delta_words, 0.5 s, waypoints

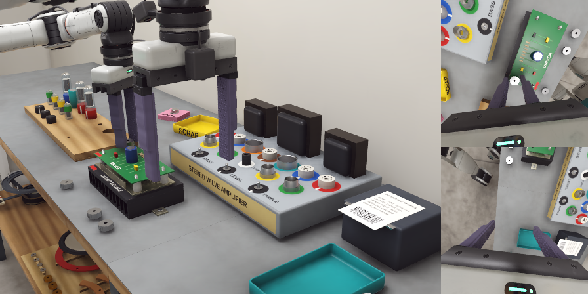R -48 272 648, 0 100 0, 83 0 56, 108. L -212 380 1034, 1 100 0, -47 0 -88, 34. Camera 1288, -1 36 93, 100 3 0

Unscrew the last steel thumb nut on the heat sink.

R right 0 tipaway 0 L right 0 cw 6 close 34
